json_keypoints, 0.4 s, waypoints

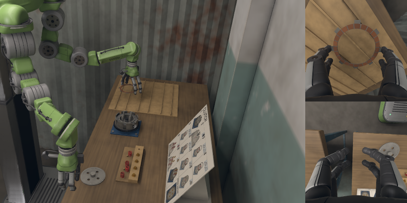R 404 -571 122, 0 0 -100, -8 100 0, 31, tips 18 -24 147, 18 23 146, -18 23 146, -18 -23 146. L 495 314 66, 0 1 -100, -71 70 0, 119, tips 18 68 148, 18 -67 148, -18 -71 147, -18 72 147. Base. Camera 716 -1354 975, -4 86 -51, 99 9 8
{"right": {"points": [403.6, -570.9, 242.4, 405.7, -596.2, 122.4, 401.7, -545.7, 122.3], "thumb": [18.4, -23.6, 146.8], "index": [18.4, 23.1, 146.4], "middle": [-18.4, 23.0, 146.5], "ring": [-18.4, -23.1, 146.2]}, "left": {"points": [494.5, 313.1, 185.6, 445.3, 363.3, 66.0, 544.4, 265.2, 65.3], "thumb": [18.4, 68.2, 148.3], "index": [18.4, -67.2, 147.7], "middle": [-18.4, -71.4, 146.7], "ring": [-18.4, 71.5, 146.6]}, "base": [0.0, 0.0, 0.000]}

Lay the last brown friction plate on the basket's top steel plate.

{"right": {"points": [403.5, -571.5, 242.1, 405.7, -596.7, 122.1, 401.7, -546.0, 122.2], "index": [18.4, 23.4, 146.5], "middle": [-18.4, 23.4, 146.6], "ring": [-18.4, -23.4, 146.3]}, "left": {"points": [515.8, 157.2, 207.5, 471.7, 201.0, 87.4, 560.2, 113.2, 87.6], "thumb": [18.4, 63.9, 149.4], "index": [18.4, -59.8, 149.5], "middle": [-18.4, -71.1, 146.8], "ring": [-18.4, 71.9, 146.7]}}
